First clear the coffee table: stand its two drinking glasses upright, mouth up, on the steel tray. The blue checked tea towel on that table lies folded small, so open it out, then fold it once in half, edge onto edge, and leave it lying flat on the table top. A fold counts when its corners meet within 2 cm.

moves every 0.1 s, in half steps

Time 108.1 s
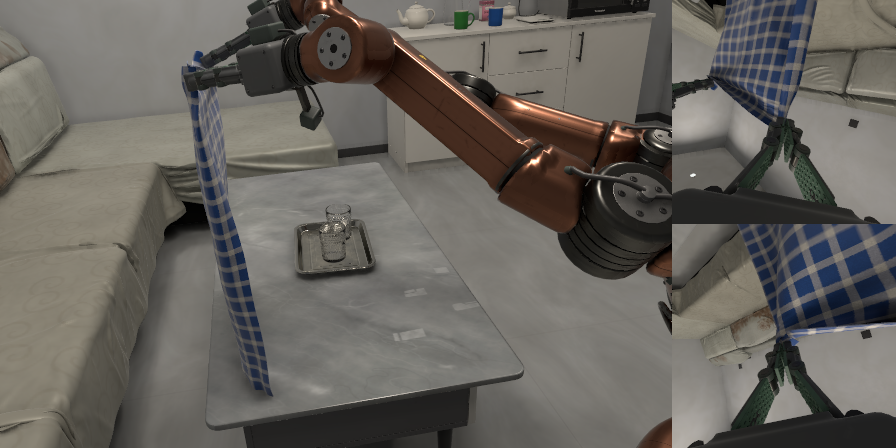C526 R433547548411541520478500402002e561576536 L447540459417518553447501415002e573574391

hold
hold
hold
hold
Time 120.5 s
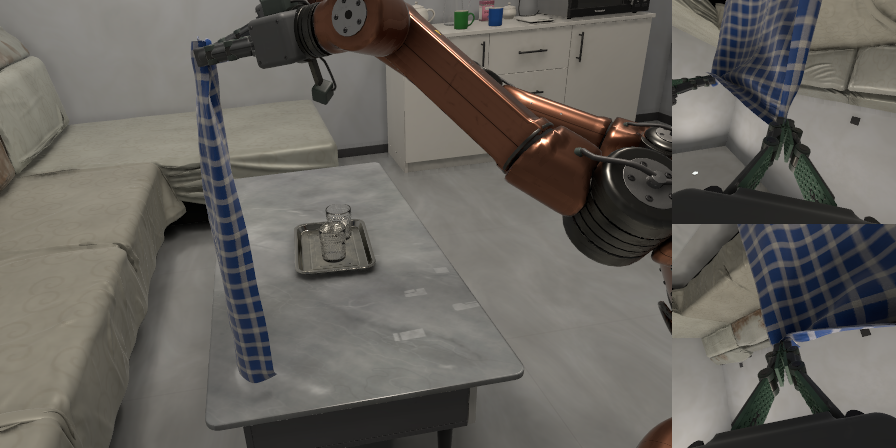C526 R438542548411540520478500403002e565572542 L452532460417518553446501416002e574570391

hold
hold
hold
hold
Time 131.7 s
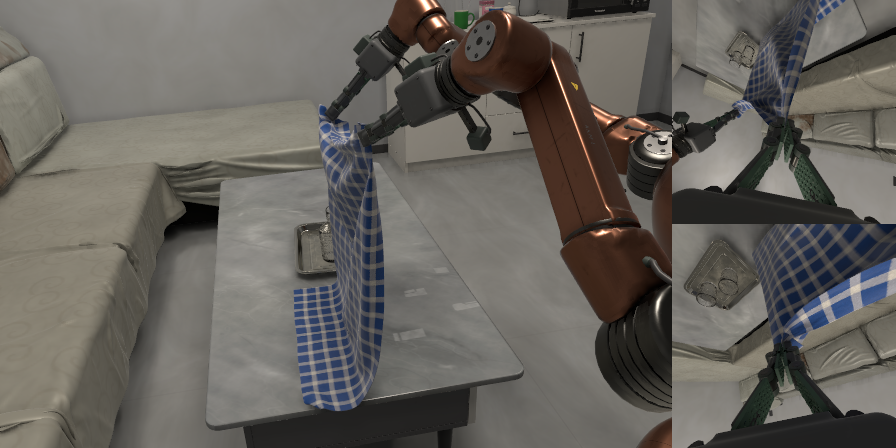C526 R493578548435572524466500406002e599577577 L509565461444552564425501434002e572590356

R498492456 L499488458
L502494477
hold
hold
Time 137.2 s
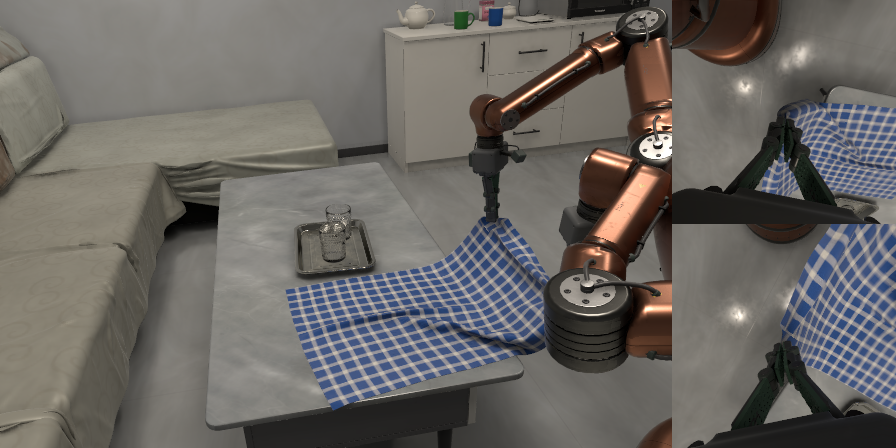C526 R589660579507600495442500418002e667556578 L608660492498598520400500491002e571611398

R486486497501500502500 L484484498503498501500
R467470493503498505500 L465468494506496501500
R440444489505498508500 L437440488510494501500
R418424484509496511500 L414420482513490501500
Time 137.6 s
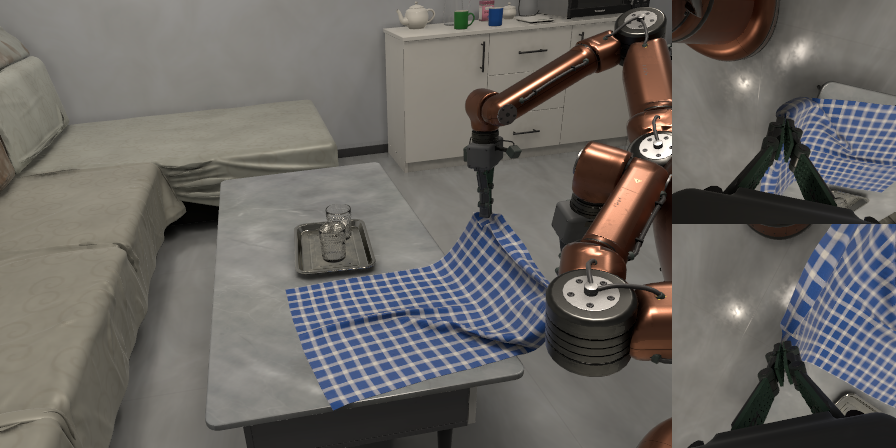C526 R583654578504600497443500418002e665556578 L602654491497597524401500489002e571610395

R400406481510496512500e460512516 L396402479516488502500
R389398479510494515500 L386394478517486504500
R384394480510494515500 L383392478517486504500
R384394480511494517500 L380390477517486504500
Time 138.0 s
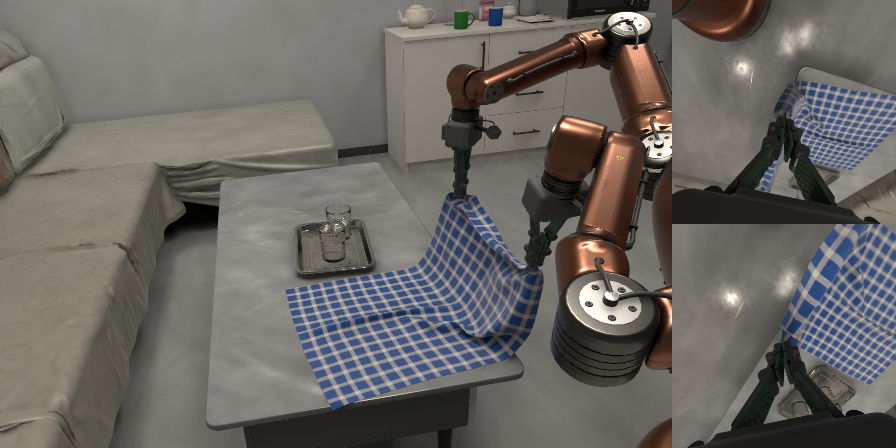C526 R565638575496600503446500416002e658558581 L584637487494594532402501481002e569604384

R384394480512494518500 L382388476519486504500
R386396478510494520500e424522516 L382388476520484506500
R386396478511492521500e422526515 L382388476522482508500
R386396478511492521500 L382388476522480508500
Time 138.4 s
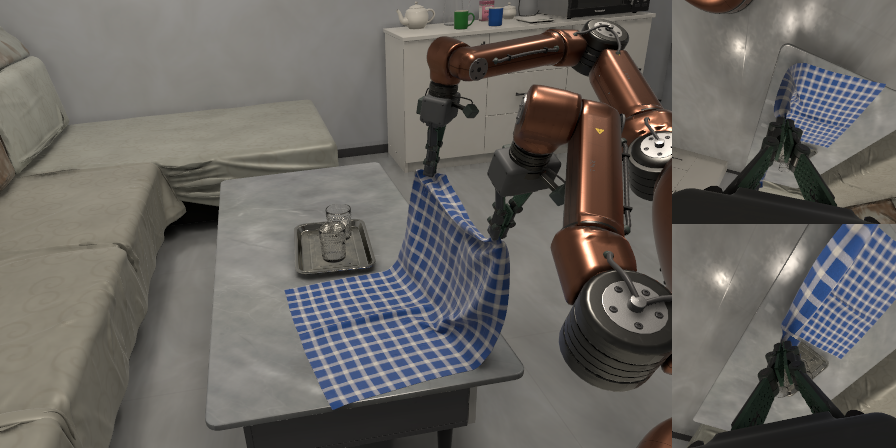C526 R546621571485599509449500414002e645561583 L564619483489590542404501473002e569598375

R387398480514492525500 L383388478524480508500
R389398479515492526500 L383388478528478510500
R389400479516492528500 L384388480529476512500
R389400479515490531500 L386388478529476515500
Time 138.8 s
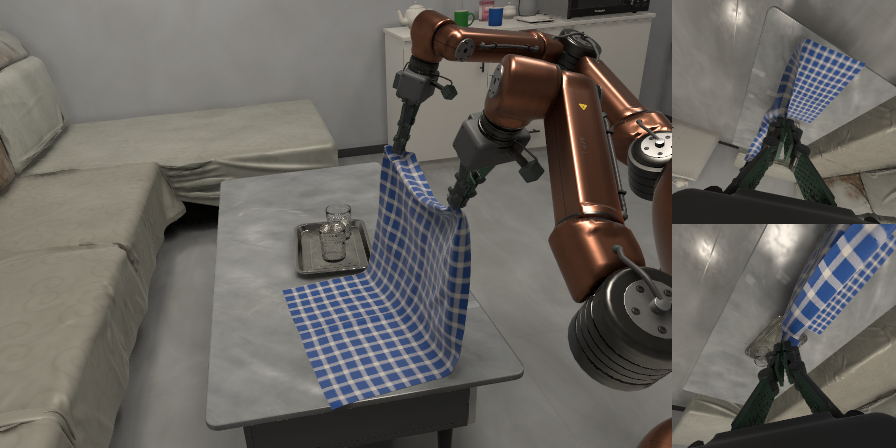C526 R528604568471595515453500412002e631566584 L545601480479582553408501461002e569594369

R392402480515490531500 L386388478529474515500
R393402481516488532500 L389388479530474517500e506474480
R394404480516490532500 L390390481530474517500
R395404482516490532500 L392392480528474518500
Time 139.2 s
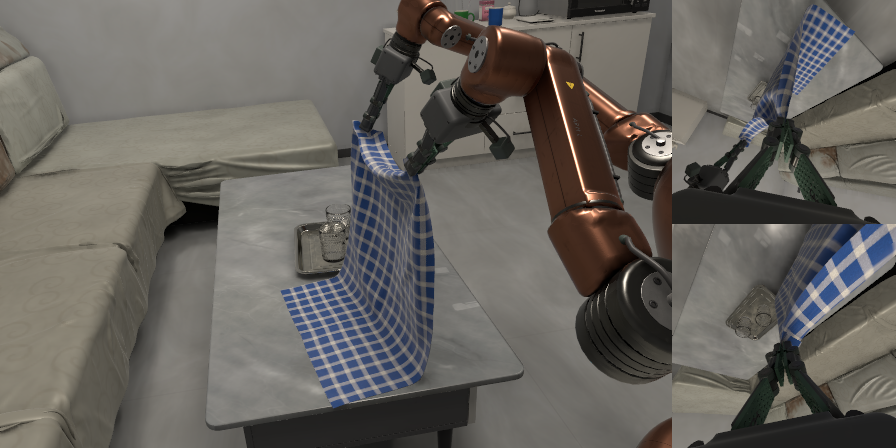C526 R512590565457588520458500409002e615571583 L528585477466572560413501450002e570589366

R398406482515490533500 L395396482526474519500
R401408483515488533500 L398400482527474520500
R403410482513488532500e433512470 L401402483526474521500
R405414483513490532500e436508467 L404406484526476521500
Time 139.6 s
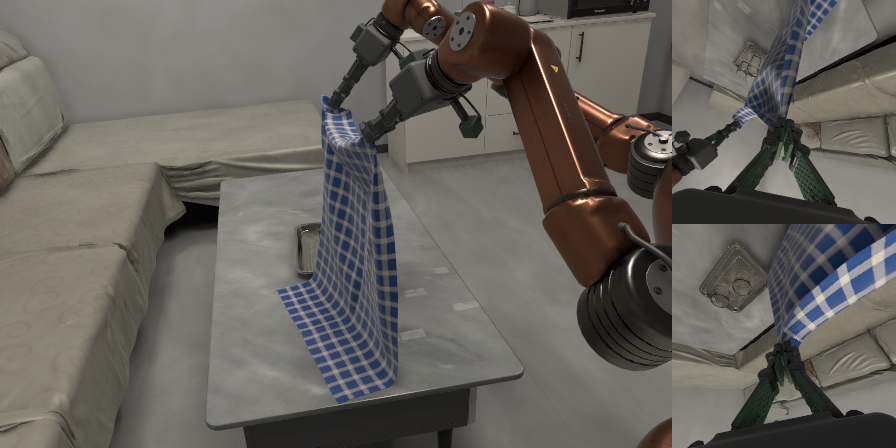C526 R493574562439576523465500406002e601576578 L509566474449557564422501437002e571586367

R405424483512490530500e441508467 L405418483522478519500
R408438483510492530500 L406432484519478519500
R409452485509492525500 L406446484516480518500
R414460484508492523500 L412454485516482518500
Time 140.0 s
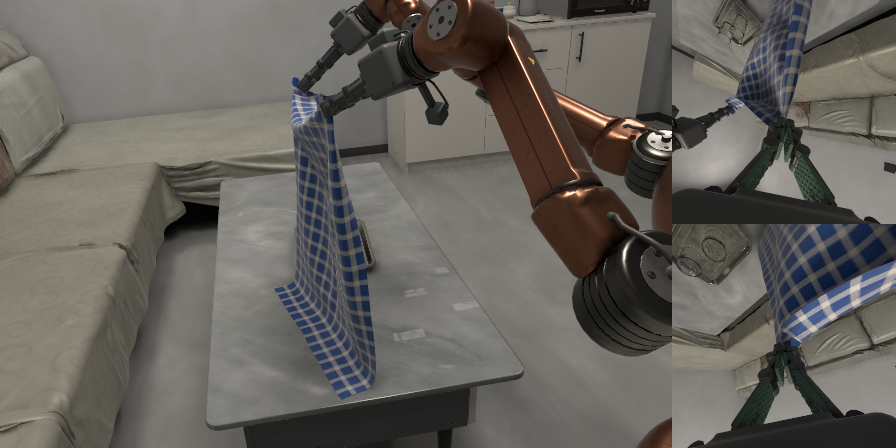C526 R478564559428565524469500405002e591577572 L493555471436544563430501429002e570584370

R425468487507494522500 L425464487514484515500
R439476487506494517500 L439474490510488512500
R464484492 L462482493508492509500
R483490496502498506500
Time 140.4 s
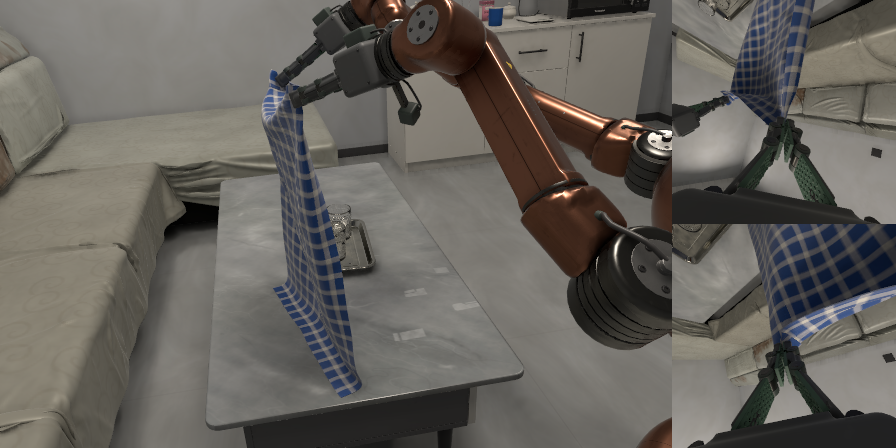C526 R468560558422558523472500404002e585578568 L483551470430536562434501425002e570584373

hold
hold
hold
hold
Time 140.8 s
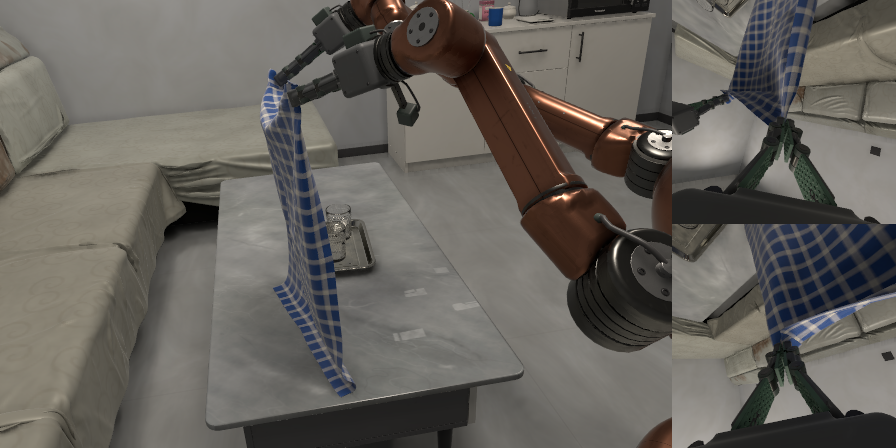C526 R468560558422558523472500404002e584579568 L483551470430535562434501424002e570585373

hold
L502498499500498500500
hold
hold
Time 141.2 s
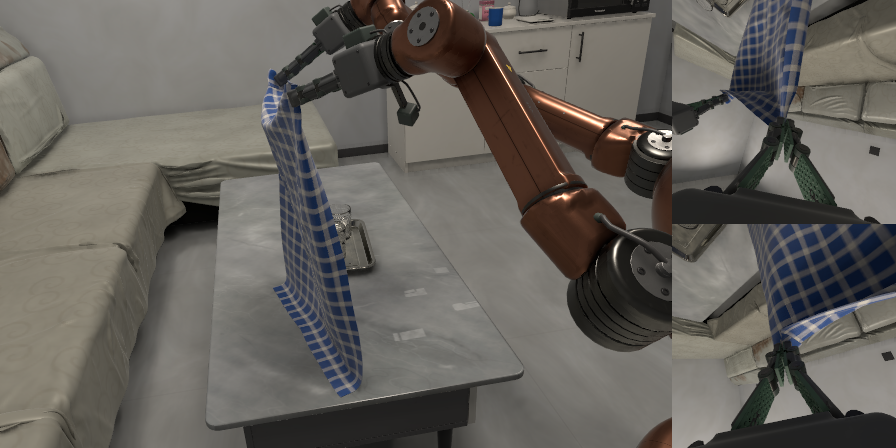C526 R468560558422558523472500404002e584579568 L483551470429536561435501424002e570585373

hold
hold
hold
hold
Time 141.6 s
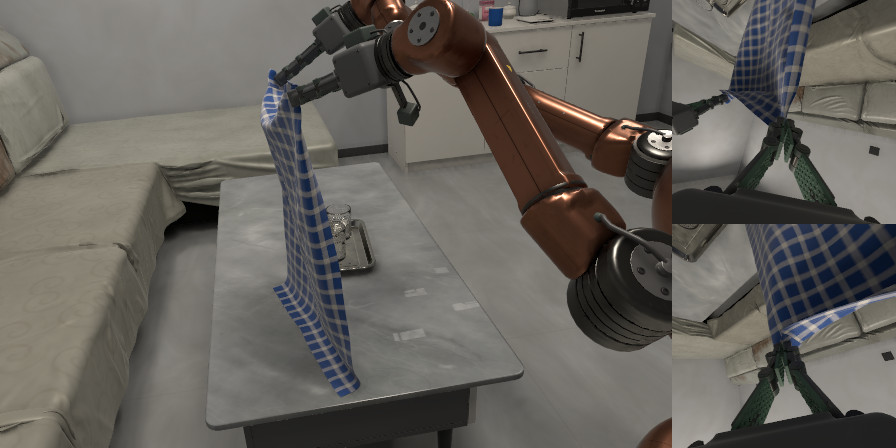C526 R468560558422558523472500404002e584579568 L483551470429536561435501424002e570585373

hold
hold
hold
hold
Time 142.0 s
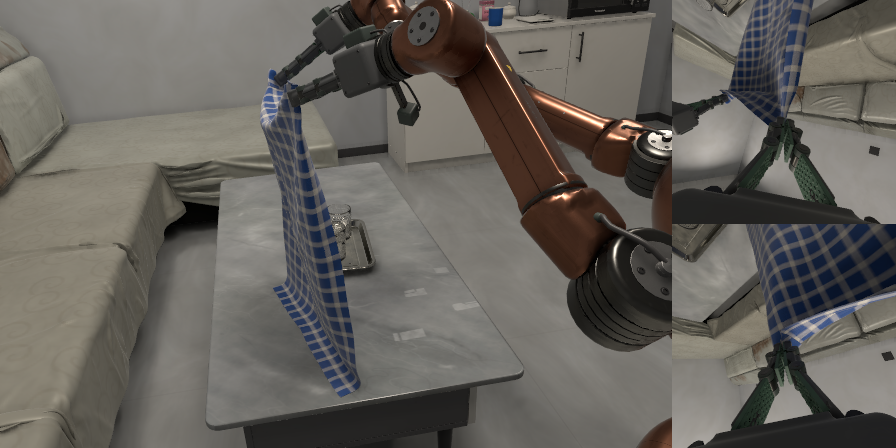C526 R468560558422558523472500404002e584579568 L483551470429536561435501424002e570585373

hold
hold
hold
hold
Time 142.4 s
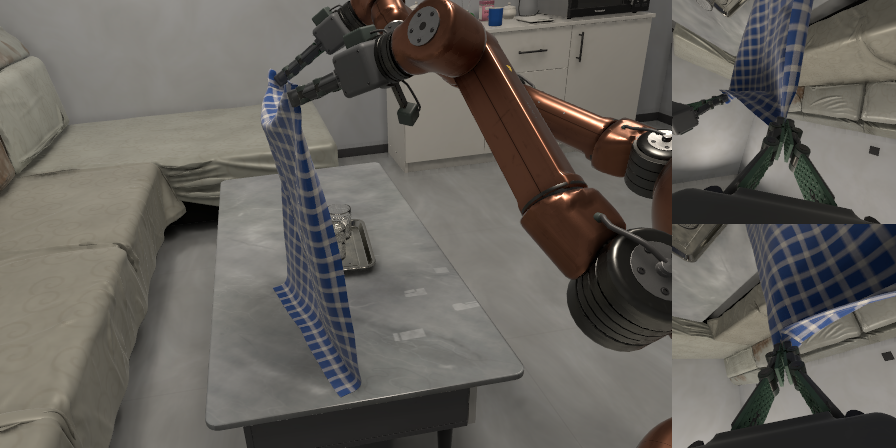C526 R468560558422558523472500404002e584579568 L483551470429536561435501424002e570585373

hold
hold
hold
hold
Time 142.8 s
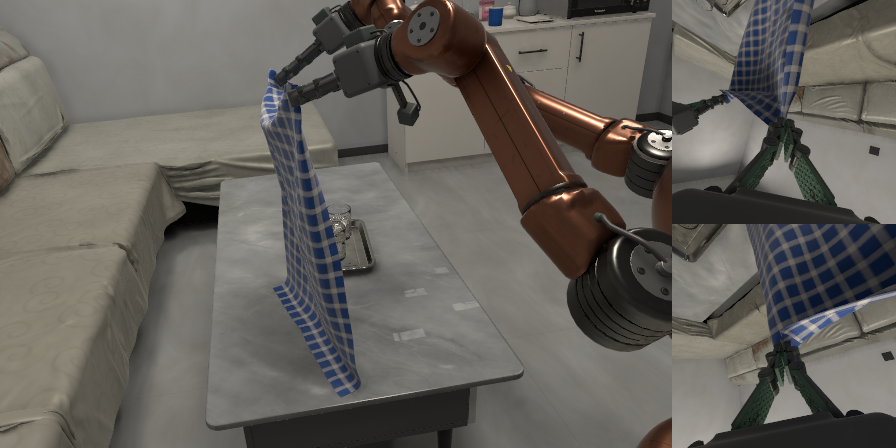C526 R468560558422558523472500404002e584579568 L483551470429536561435501424002e570585373

hold
hold
hold
hold
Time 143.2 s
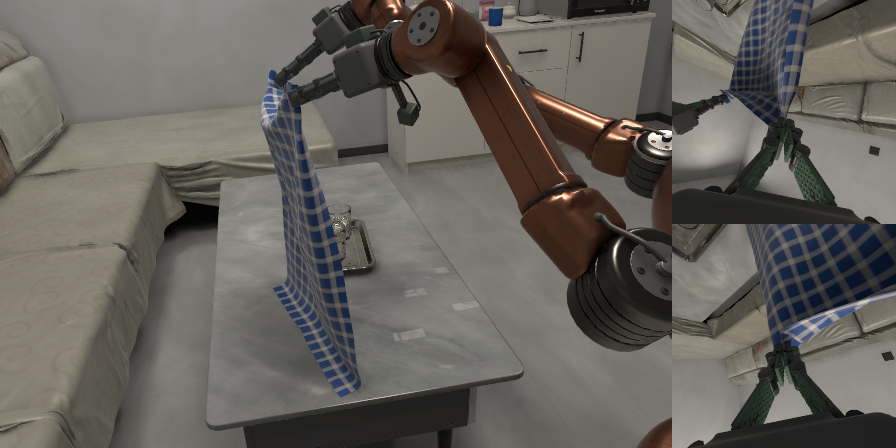C526 R468560558422558523472500404002e584579568 L483551470429536561435501424002e570585373

hold
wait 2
Re490510495
Re482526490
R501498497e469542482
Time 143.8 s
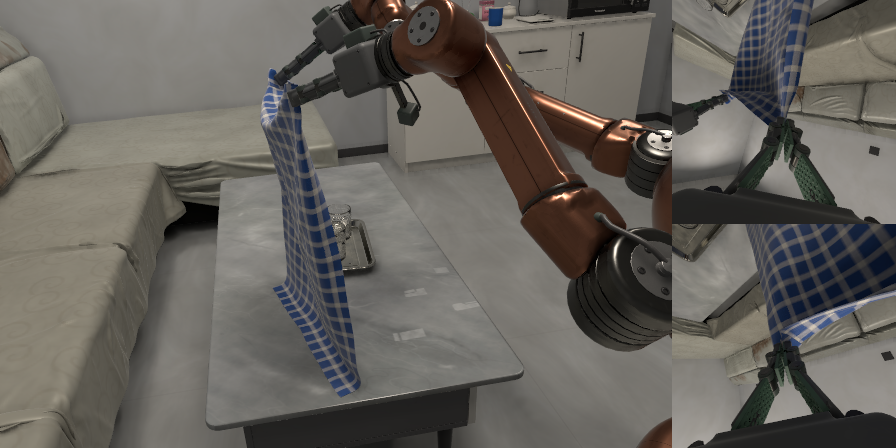C526 R468560558421557523472500404002e583580567 L483551470429536561435501424002e570584373

Re463548476
Re460548471
Re457546466
Re456546462
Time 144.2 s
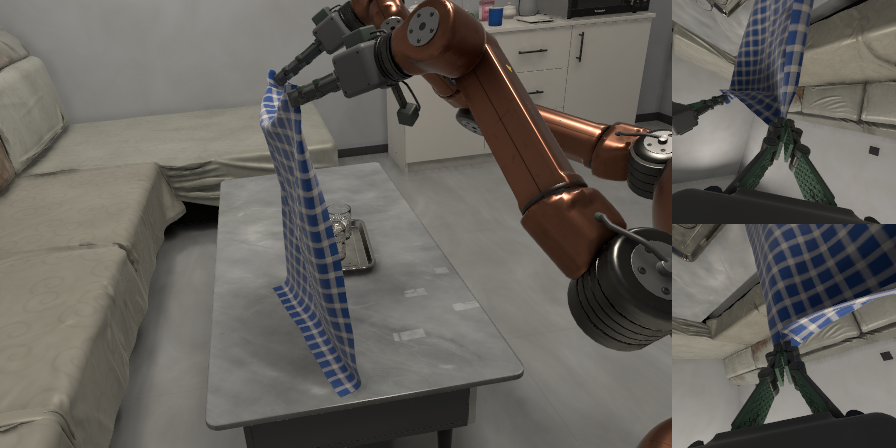C526 R468560558421558523472500404002e577587563 L483551470429536561435501424002e570584373

Re456546457
Re455544453
R506498501e457538452 L506498498
R524500501501502497500e474528471 L523500499499502498500
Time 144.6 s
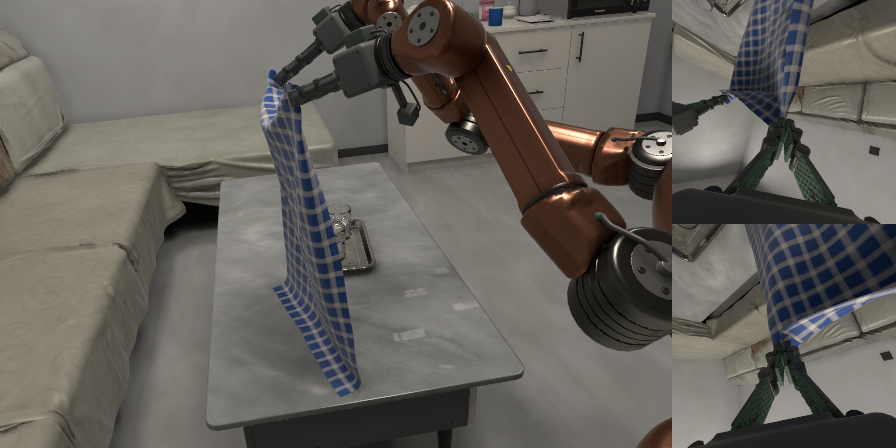C526 R468560558421558523472500404002e570595556 L483551470429536561435501424002e570584373

R549502502500502496500 L548502500496504498500e501496480
R583504503500504493500 L585502502494506494500e504496469
R613504505498504489500e547502558 L615504504493508493500e505494463
R633512507495504484500e574486581 L635512506490512488500
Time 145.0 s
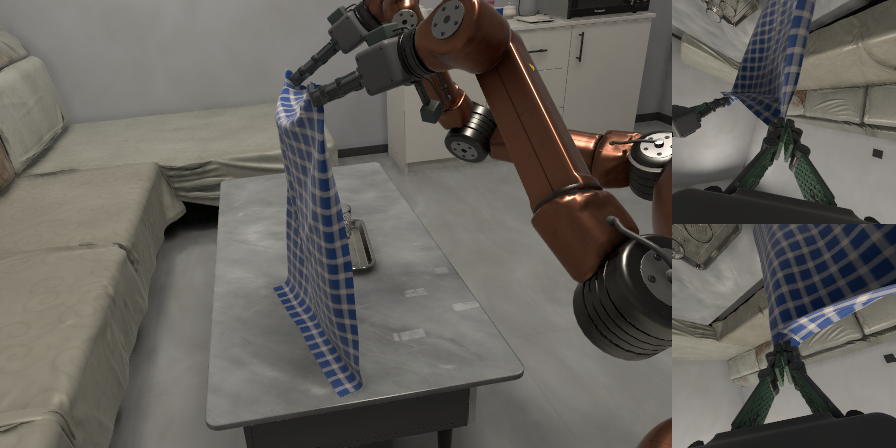C526 R479561558423560524470500404002e571598558 L494552470432538562433500426002e570584369

R641520509492506481500e603468600 L641524509487514487500
R642534513491506475500e616456599 L644540512482518483500
R638548515490508470500e630448594 L640556514480520480500
R632562517488508467500e628452579 L634572516477524479500
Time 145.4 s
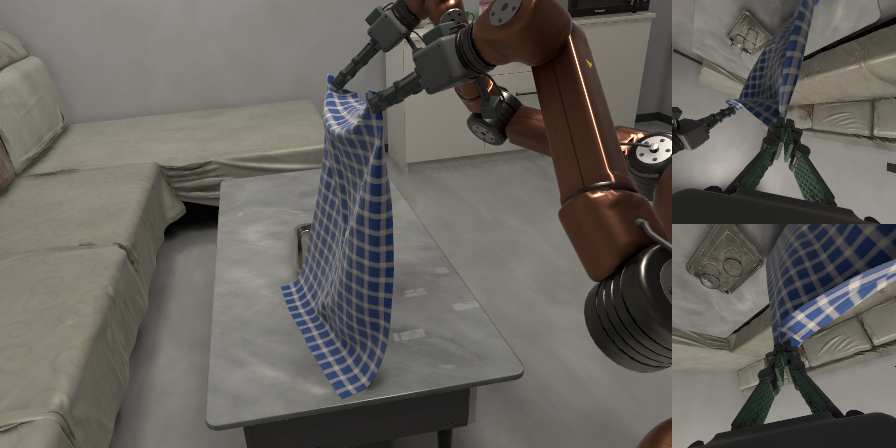C526 R498564560430567524467500406002e589593574 L514556472439547564428500431002e571584364

R625568517488508467500e612466563 L628580517476524477500
R609564513488508470500e586484544 L610576515478522481500
R590556511491508475500e568492532 L590566513480518484500
R575548509491506479500e562490526 L576556511482516488500
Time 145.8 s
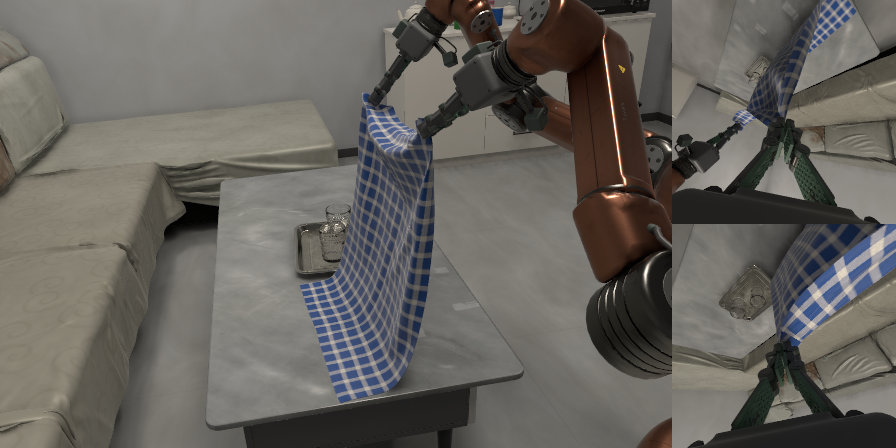C526 R519576563444579522462499407002e605591583 L536569475454561564419500441002e571585363

R568546509494506480500e564488525 L569554510484514489500
R563546509493506481500e563490524 L567552511486514490500
R566544510494506483500e562492522 L568554513486514490500
R563548509494506483500e558496520 L565556513487512491500
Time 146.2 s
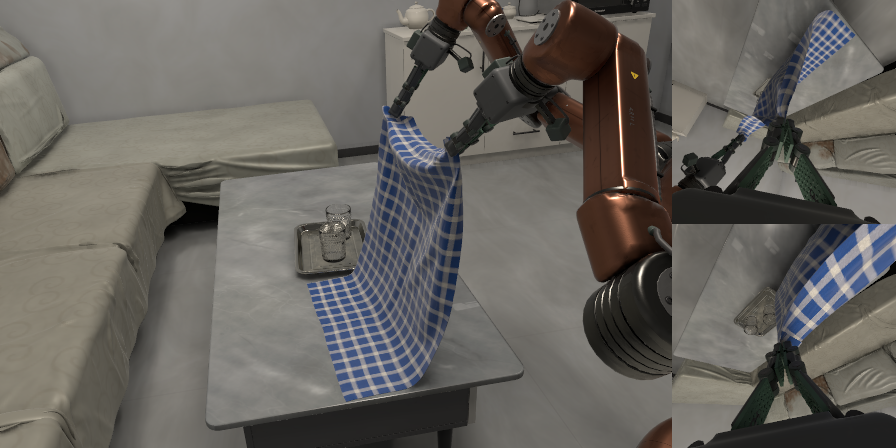C526 R530584565452585521459500409002e615590587 L547578476462569562415500447002e571586364

R564552511494506483500e561502520 L568560513486514493500
R572558513493506481500e564508521 L574566512483514492500
R581562514491506482500e571510521 L581572514482516490500
R590572518490506480500e582520523 L590582518481516489500
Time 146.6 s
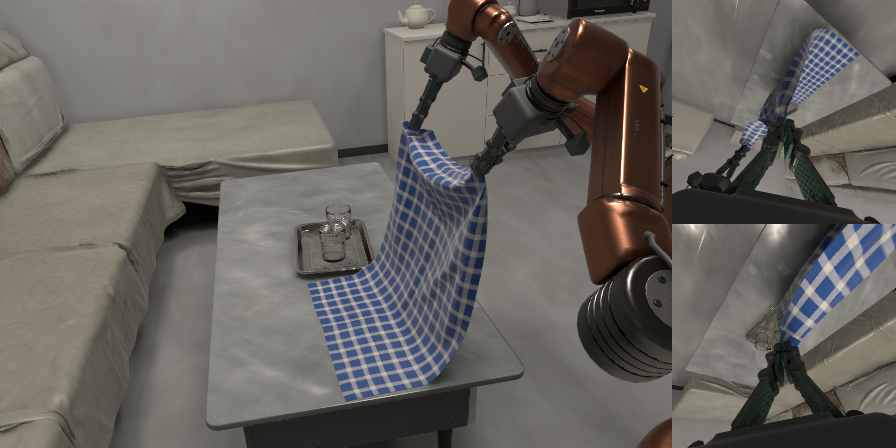C526 R542593567461590519457500410002e625591591 L558589479470576558411500454002e570589366

R601582520488508477500e591522522 L604594521478518488500
R610590522487510473500e594528520 L613604520476520489500
R612594523486510471500e599528517 L617606522474522489500
R611594521486510471500e603520512 L615604523472524490500
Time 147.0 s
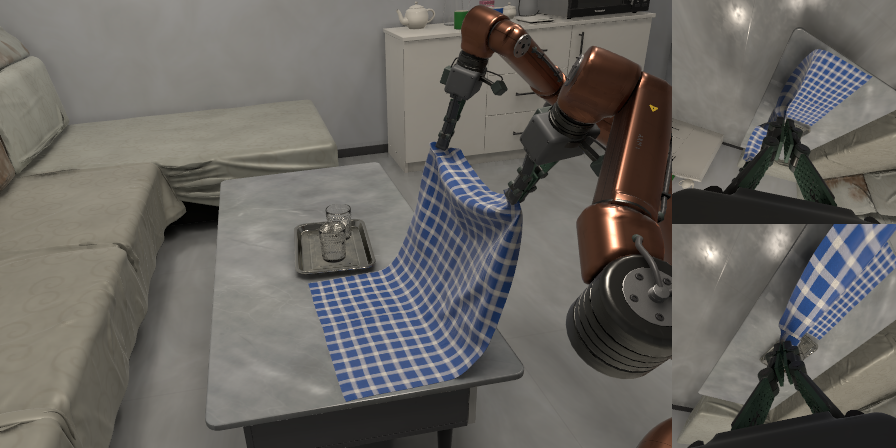C526 R558608570474596514452500412002e641596594 L576605482480584550407500464002e569592372

R607592521484510472500e613498505 L612602523472524490500
R602588522484510472500e614482500 L607598521471524492500
R597584521484510472500e614460493 L604594521471524492500
R591580520484510475500e606452486 L597590521472524494500
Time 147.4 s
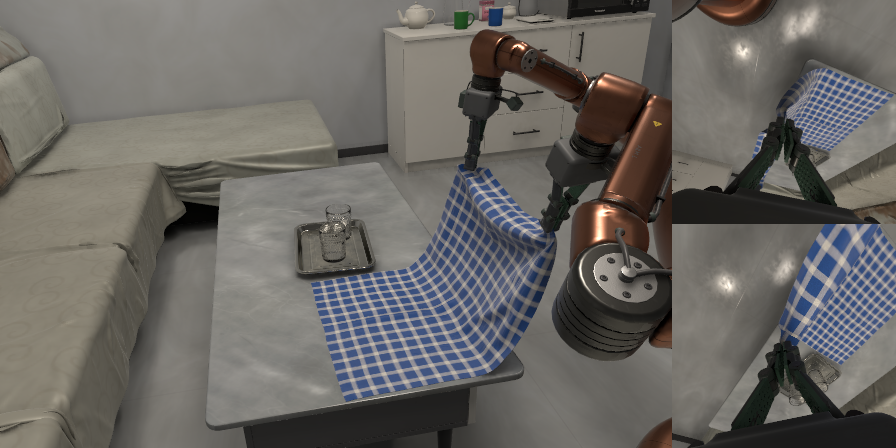C526 R575623574490599506448500415002e659595595 L594622486491592538403500476002e569594384

R588578519484510475500e588462486 L592586521472522494500
R579570518485510476500e566482488 L581576519475520495500
R565556515488508482500e547498491 L567560516479518497500
R544540510491506487500 L547542510484512498500
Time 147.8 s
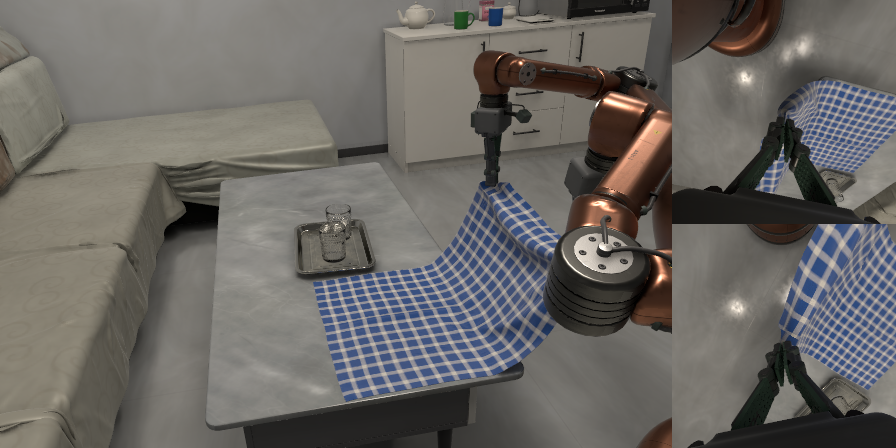C526 R589635577504600498443500418002e672590593 L607635490497597524401500488002e570595396

hold
R510508501 L510508501
R503500501
hold
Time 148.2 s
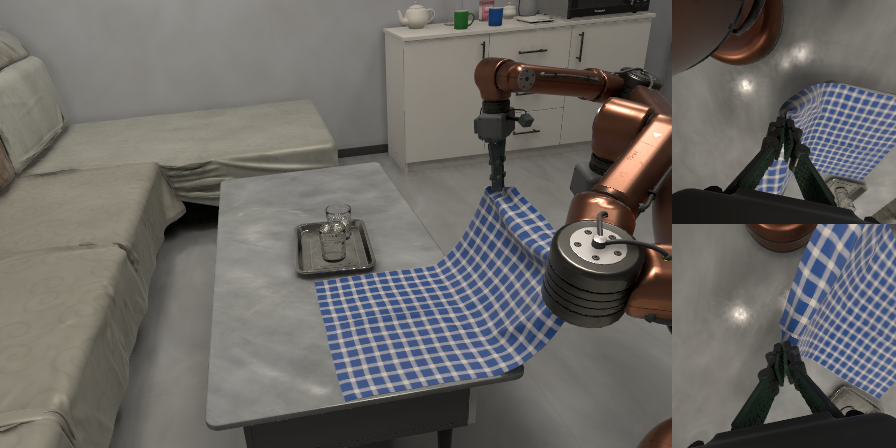C526 R592638578507600496442500418002e674591592 L611638490498598521400500491002e571596400

L500500500500502500500
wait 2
L502498499
R499498498 L500498500
R484492498500510500500 L484492498500494500500
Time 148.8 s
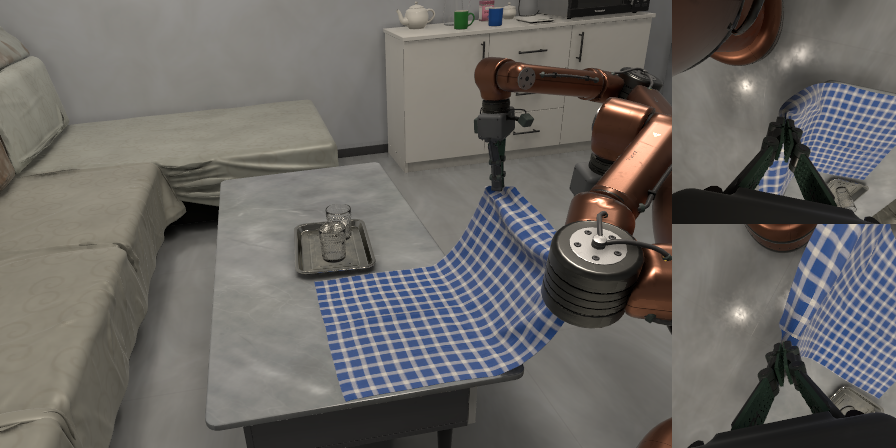C526 R591638578507600496442500418002e674591592 L611638490498598521400500491002e571596400

R466484498500522500500 L463484498500488500500
R437472498499544498500 L427470495502476499500
R411460498499560498500 L397460492503468501500
R389452498499574498500 L370452491503460501500
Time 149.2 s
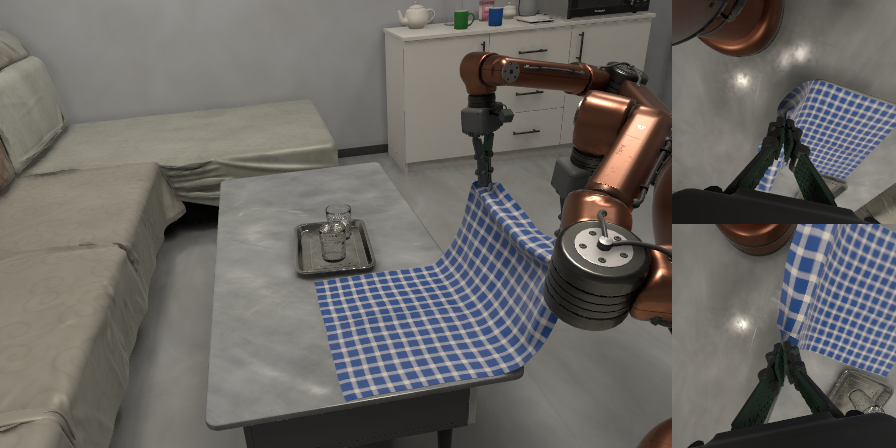C526 R581633578506600493424501435002e665587593 L598634490496598521402501478002e570594396

R376452497498582501500 L359452491504456502500
R369462496498584501500 L351460491504454502500
R368476495498582501500 L352474488502454503500
R367498493500576500500 L353498486502456503500
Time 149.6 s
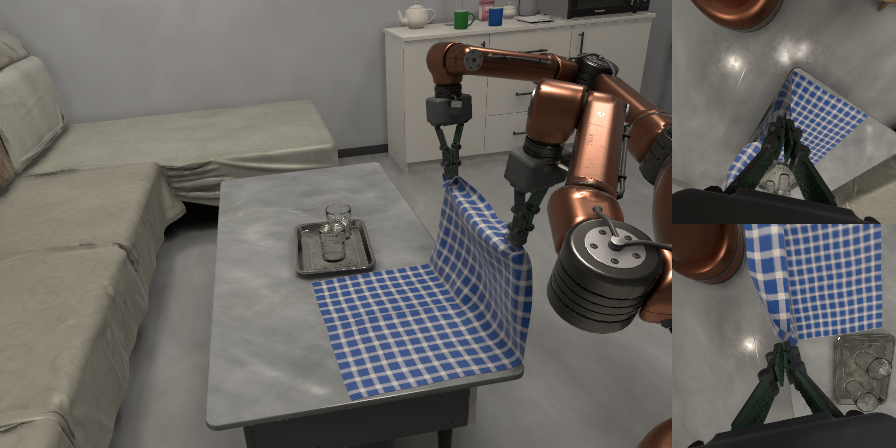C526 R560627577504599489403501476002e647581593 L574628488491597521411501454002e570590390

R369518489501572502500 L357520485502460503500
R375542488501562502500 L366542484502466503500
R383560488499554503500e414492477 L376560485502470503500
R393576489499544503500 L389576486502476503500
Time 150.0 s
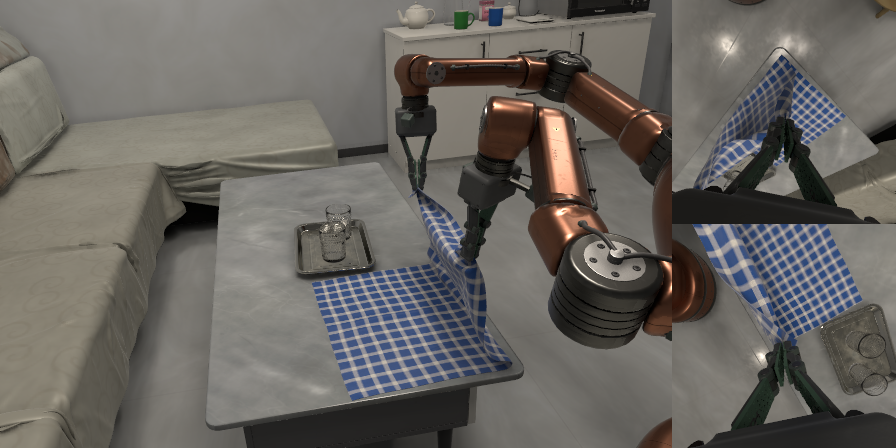C526 R539634575501599488401502511002e630577589 L552634486486597519422501438002e569593387

R400586489500538504500 L399586487502480503500
R406592487500534504500 L405592485502482503500
R410594487500532504500 L409594485502484503500
R410596487499530503500 L410596487502484503500e501546497
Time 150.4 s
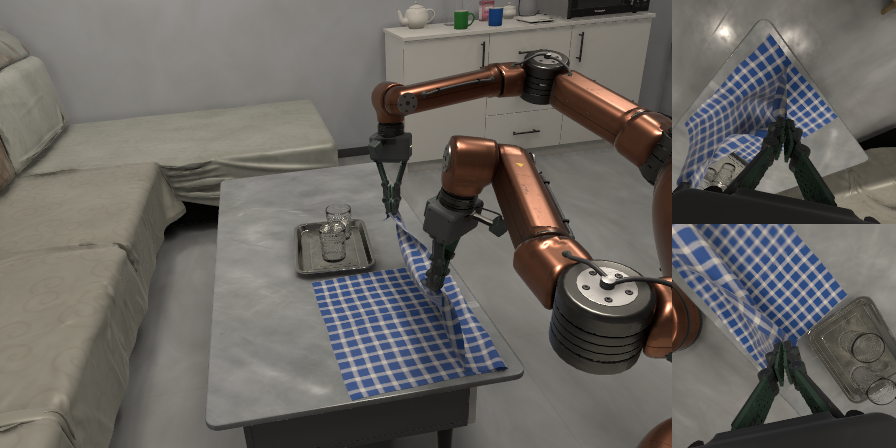C526 R523649573497599488405501530002e616575584 L536649484483597518429501430002e569602386

R410596487499530503500e408490443 L411596488500484504500
R410598487501530502500 L411596488500484504500
R409596488502530503500 L411594488502484503500
R411592488502530503500 L413594487502484503500
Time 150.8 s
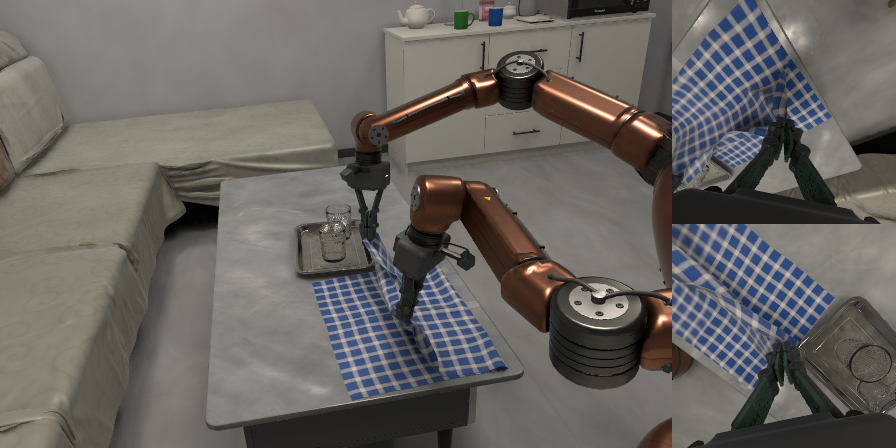C526 R508665570495599488411501546002e599574573 L521664482481597517435501424002e569608388

R415590490500528504500 L418592487502484503500
R430578491499524503500 L429578489502486503500
R445560493499518503500 L448558493500490504500
R468536495 L469534496
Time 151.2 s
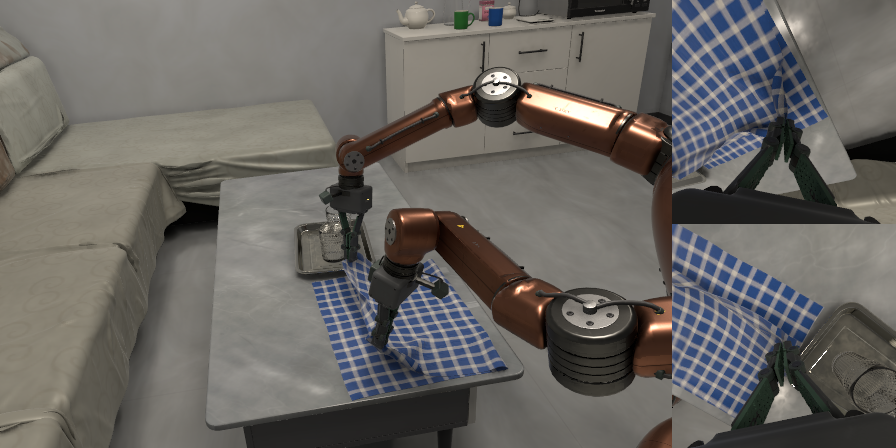C526 R496677569493599489418501557002e584580561 L509677480479596516441501419002e571615392

R484516498501506502500
hold
L500500500
hold
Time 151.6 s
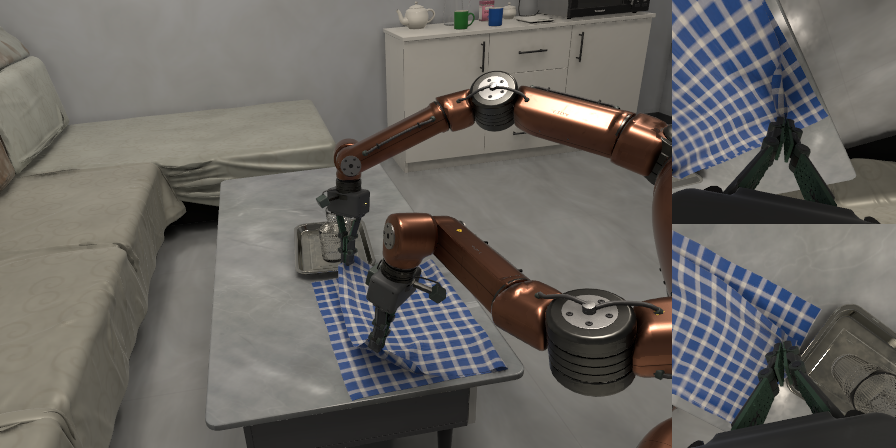C526 R495679569492599489419500559002e582582559 L508678480478596516441500419002e571616393

R502498499
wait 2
L502498499500498500500
hold
R506490501 L504492500
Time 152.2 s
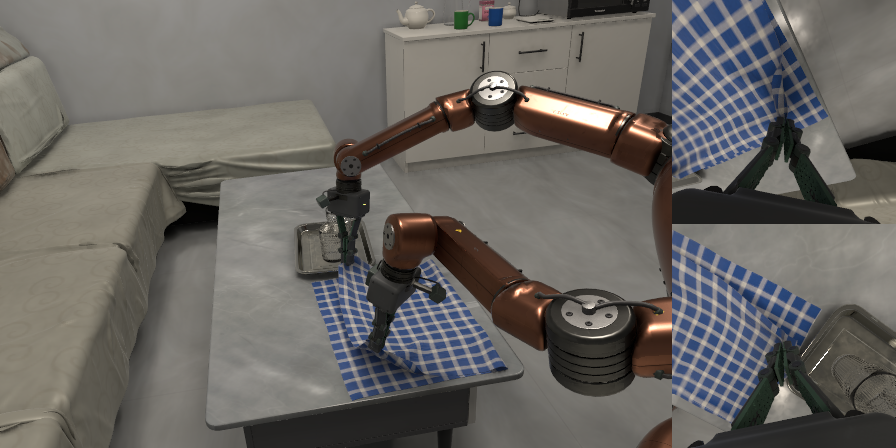C526 R495679569493599489419500559002e582582559 L508678480478596516442500419002e571616393

R519476504500498500500 L517478504
R538454507500494500500 L532456505
R560432511500492500500 L551432510500502500500e493468478
R575414516500490500500 L565416513e492458477
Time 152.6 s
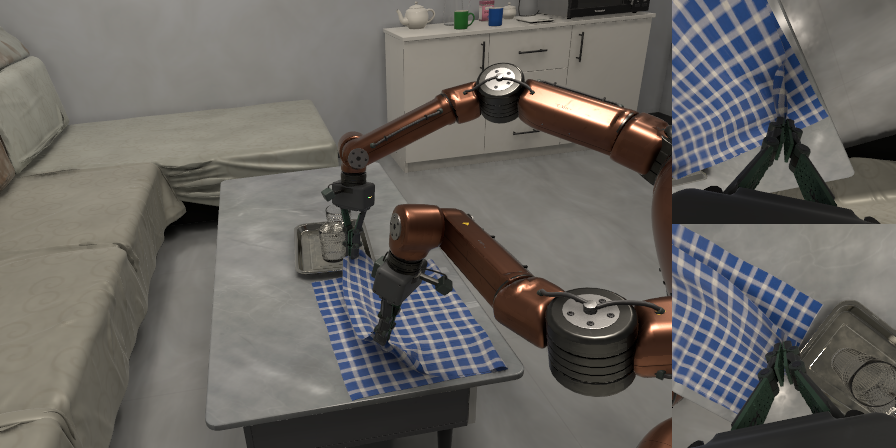C526 R500673570493599489418500557002e588577564 L512673481477596516442500419002e571614391

R585406517500488500500 L574408514e492454481
R587404517499488498500 L576404515499502498500e494454487
R587402517499488498500 L576404515e497454495
R569408515499490498500 L565408513499502498500e498454497
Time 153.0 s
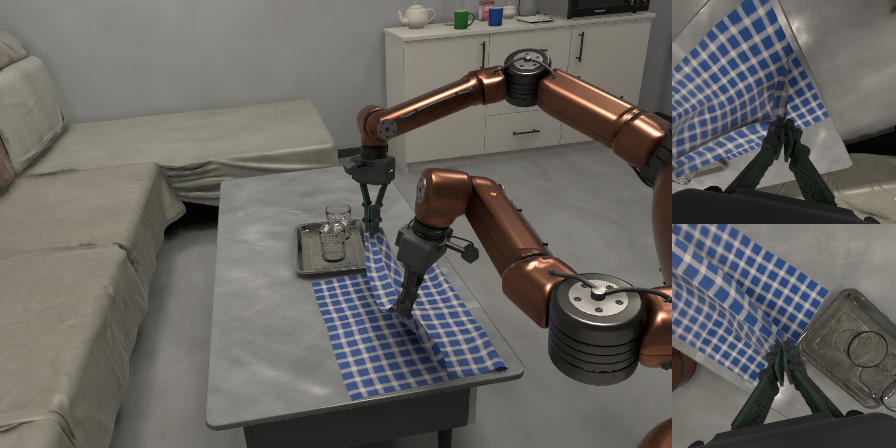C526 R514658573493599489414500551002e606574578 L524658483477596516441500419002e569607388

R525420505499490498500 L540422507
R478448495 L508450502
R436490486501498497500 L474492493
R421530482502502499500 L450530489502498499500
